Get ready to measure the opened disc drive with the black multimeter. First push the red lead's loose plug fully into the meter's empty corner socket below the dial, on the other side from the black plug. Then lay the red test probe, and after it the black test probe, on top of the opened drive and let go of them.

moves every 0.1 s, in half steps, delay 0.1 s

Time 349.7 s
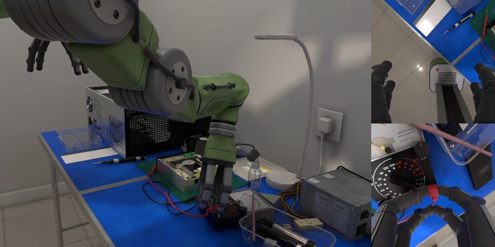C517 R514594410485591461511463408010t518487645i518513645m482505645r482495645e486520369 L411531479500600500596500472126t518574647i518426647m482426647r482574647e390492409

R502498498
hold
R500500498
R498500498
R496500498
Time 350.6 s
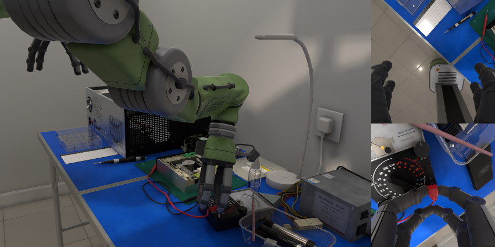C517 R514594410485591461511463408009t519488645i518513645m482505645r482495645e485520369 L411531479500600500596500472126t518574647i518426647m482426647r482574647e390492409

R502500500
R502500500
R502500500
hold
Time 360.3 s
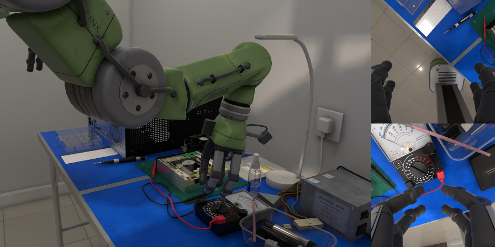C517 R515581408479598496513499401028t518478647i518522647m482522647r482478647e476519353 L411531479500600500596500472126t518574647i518426647m482426647r482574647e390492409

Rt500458501i500544501m500544501r500456500
Rt500463497i500540497m500540497r500460496
Rt500477495
Rt500490497
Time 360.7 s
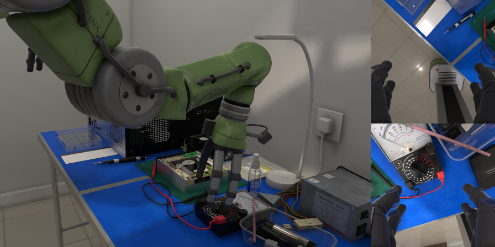C517 R515581408479598496513499401120t518432649i518568649m482568649r482432649e476519353 L411531479500600500596500472126t518574647i518426647m482426647r482574647e390493410

hold
Ri500501499
R498498500t500502500i500500499m500500499r500501500
R493496511500504498500t500513500i500494500m500494500r500507500
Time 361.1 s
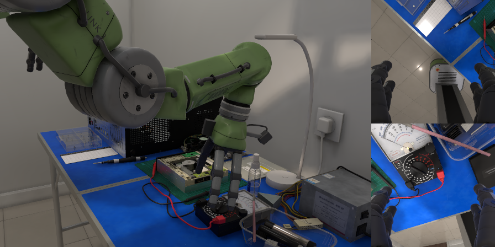C517 R515581408479598496513499401126t518426647i518574647m482573647r482427647e476519353 L411531479500600500596500472126t518574647i518426647m482426647r482574647e390493410

R485492528500512498500i500489500m500489500r500512500
R473486551500520496500t500510500i500489500m500489500r500511500
R463482570499528494500t500506499i500490499m500490499r500511499
R458478584501534494500t500505500i500490500m500490500r500511500
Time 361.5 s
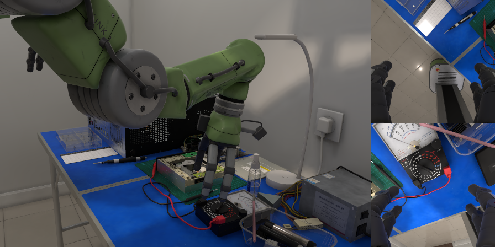C517 R511579415481598498503498400105t518440647i518561647m482561647r482439647e478521355 L411531479500600500596500472126t518574647i518426647m482426647r482574647e390493409

R454478589501536494500t500504500i500489500m500489500r500511500
R453480593499536494500t500505500i500488500m500488500r500512499
R453482591499536494500t500507500i500489498m500489498r500512495
R455484591499536494500t500508500i500489492m500489492r500512489
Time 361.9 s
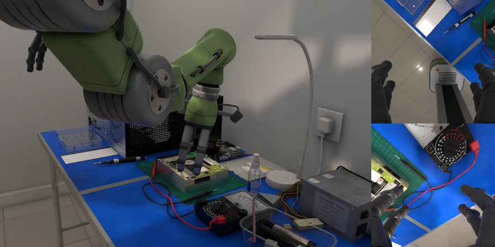C517 R502575435486599501477498403085t518447647i518548647m482548647r482454646e481522365 L411531479500600500596500472126t518574647i518426647m482426647r482574647e390493409

R455486591499536494500t500508499i500488486m500488486r500513485
R455488591499536494500t500508496i500488487m500488487r500511490
R454490589500534496500t500509492i500489492m500489492r500510495
R454492589500534496500t500509489i500490497m500490497r500510499
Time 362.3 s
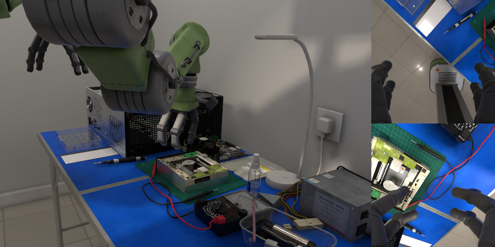C517 R492572454491600502453498412058t518458644i518531633m482531633r482470632e481521380 L411531479500600500596500472126t518574647i518426647m482426647r482574647e390493409

R456494589499536494500t500512488i500494499m500494499r500506499
R456496589497536494500t500510492i500494499m500494499r500506499
R456498587497534494500t500508496i500495499m500495499
R458500584499532494500t500505499i500496500m500496500
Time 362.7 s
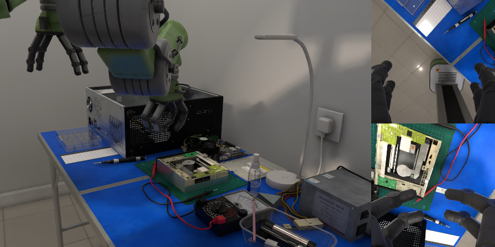C517 R484572471496600502434498424037t518471631i518524631m482524631r482478631e479517393 L411531479500600500596500472126t518574647i518426647m482426647r482574647e390493409

R460502582500532496500t500505500r500501500
R468502567500526496500t500504500i500499500m500499500
R476500547500520498500t500506498i500493497m500493497r500507497
R488500523t500503500i500499500m500499500r500500501
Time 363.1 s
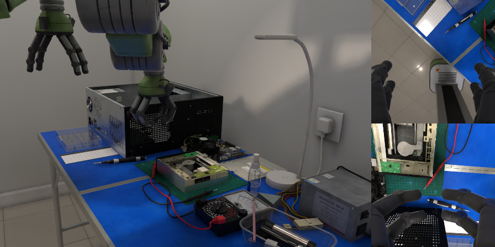C517 R476572488500600500420500440027t518477631i518520631m482520631r482480630e476509410 L411531480500600500596500472126t518574647i518426647m482426647r482574647e390493409

R497498506502504500500t500504499i500494498m500494498r500506498
R502498498t500500501i500503501m500503501r500497501
Rm500503501r500497501
hold
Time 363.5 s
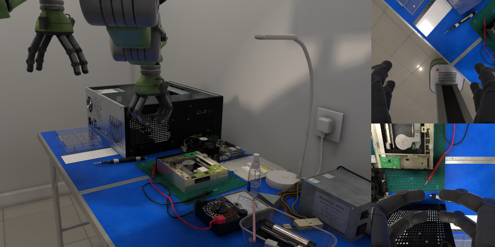C517 R474572491500600500417500445020t518481630i518517630m482517630r482483630e475506414 L411531479500600500596500472126t518574647i518426647m482426647r482574647e390492409

hold
R502500498
R504500498
hold
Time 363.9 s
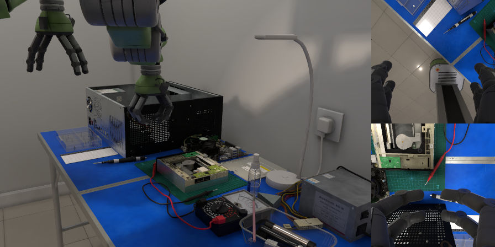C517 R474572491500600500417500444023t518480631i518519630m482519630r482481631e475506414 L411531480500600500596500472126t518574647i518426647m482426647r482574647e390492409

hold
hold
R500500498 L500500498
R500510498e500506504 L500510498e500512504
R500526498e500522504 L500526498e500528502
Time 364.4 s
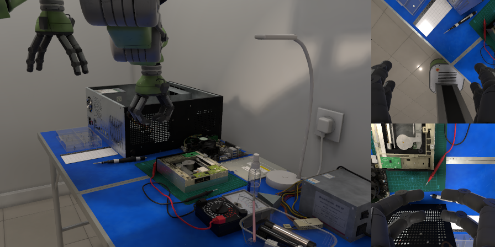C517 R475573491500600500417500444023t518480631i518519630m482519630r482481631e475507414 L411531480500600500596500472126t518574647i518426647m482426647r482574647e390493409

R500542496e500536504 L500544496e500542502
R500548498e500540504 L502550498e500548502
R500546498e500540504 L502546498e500548502
R500542498e500540504 L500540498e500544504
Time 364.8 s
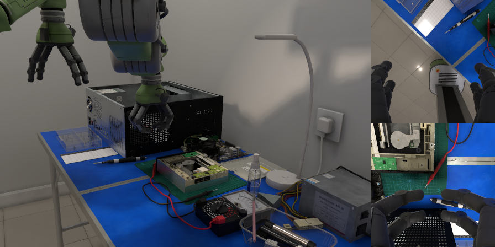C517 R475582491500600500417500444023t518480631i518519630m482519630r482481631e475515414 L411540480500600500596500472126t518574647i518426647m482426647r482574647e390503409

R500540498e500540502 L500540496e500542502
R500540496e500540504 L500540496e500542502
R500532496e500538502 L500534498e500538504
R502518498e500530502 L500518498e501524506
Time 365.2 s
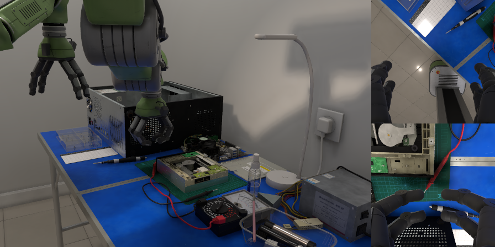C517 R475590491500600500417500444023t518480631i518519630m482519630r482481631e475522414 L411548479500600500596500472126t518574647i518426647m482426647r482574647e390509409

hold
hold
hold
hold
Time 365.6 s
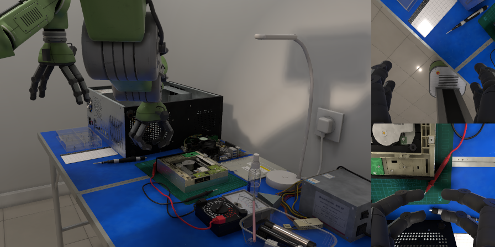C517 R475592491500600500417500444023t518480631i518519630m482519630r482481631e475526414 L411550479500600500596500472126t518574647i518426647m482426647r482574647e390512409

R500502498
R500518498500504500500
R500536496498506500500
R500548496500506500500
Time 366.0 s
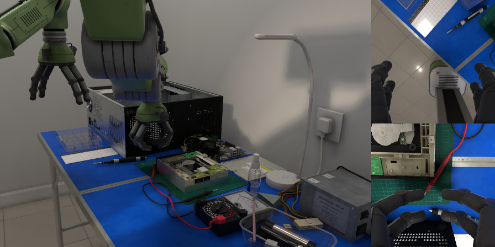C517 R475595491500600500416500446023t518480631i518519630m482519630r482481631e475526414 L411551479500600500596500472126t518574647i518426647m482426647r482574647e390512409

R502552496
R500548498
R500538498
R500526498
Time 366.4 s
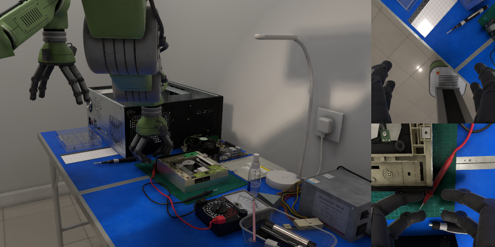C517 R475605491500600500415500448023t518480631i518519630m482519630r482481631e475526415 L411551479500600500596500472126t518574647i518426647m482426647r482574647e390512409

R502518498
R502510496
R500504496
hold
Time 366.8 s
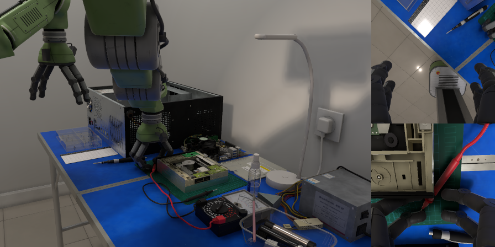C517 R475609492500600500415500447023t518480631i518519630m482519630r482481630e475526416 L411551479500600500596500472126t518574647i518426647m482426647r482574647e390512409

hold
hold
Rt500506500i500496500m500495500r500504501
hold
Rt500505500i500495500m500495500
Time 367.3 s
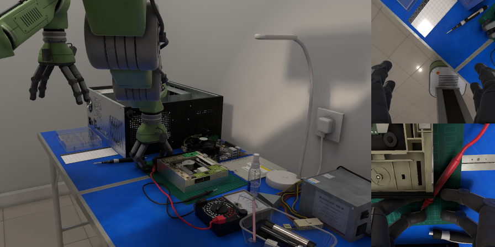C517 R475609492500600501415501448016t518485631i518517630m482516631r482484630e475526416 L411551479500600500596500472126t518574647i518426647m482426647r482574647e390512409

R499500494t500498500i500495500m500495500r500504501
Ri500501500m500495500r500504500
R502500496i500501500m500495500r500505500
Rm500495500r500505500
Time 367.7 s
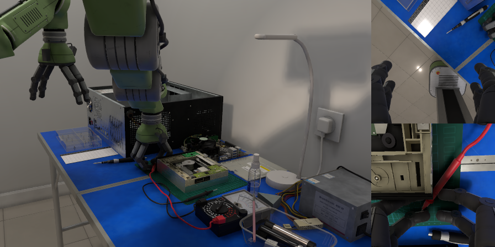C517 R475609491500600500415500447016t518483630i518515630m482510630r482489630e475526416 L411551479500600500596500472126t518574647i518426647m482426647r482574647e390512409

Rm500495500r500504500
Rm500495500r500505500
R500500498t500502500m500499500r500501500
R500502498t500504499i500496499m500497498r500503498
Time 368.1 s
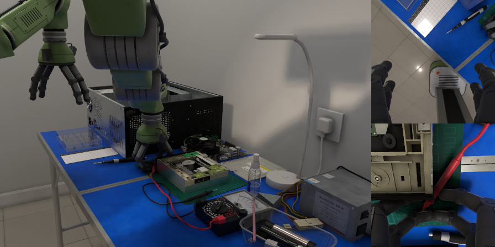C517 R475609491500600500415500447016t518483630i518516630m482506631r482493631e475526416 L411551479500600500596500472126t518574647i518426647m482426647r482574647e390512409

Rt500506498i500492497m500494496r500506496
R500500496t500506497i500491496m500492495r500508495
Rt500505498m500493496r500507496
Rt500505498m500492496r500508496
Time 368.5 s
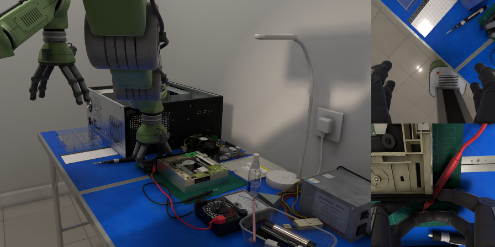C517 R475609491500600500415500448009t518487629i518512629m482505629r482494629e475526416 L411551479500600500596500472126t518574647i518426647m482426647r482574647e390512409

Rt500504499i500495498m500493497r500507497
Rt500503499i500496499m500494498r500506498
Ri500495498m500493497
Rt500504498i500494497m500492496r500507496
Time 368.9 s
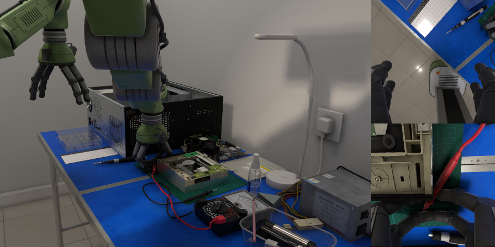C517 R475609491500600500415500448008t519488630i518512630m482505630r482494630e475526416 L411551479500600500596500472126t518574647i518426647m482426647r482574647e390512409

R500494498r500508496
R498486498t500505498i500493497m500491496r500509496
R496472498i500494497m500492496r500508496
R498456498r500508496
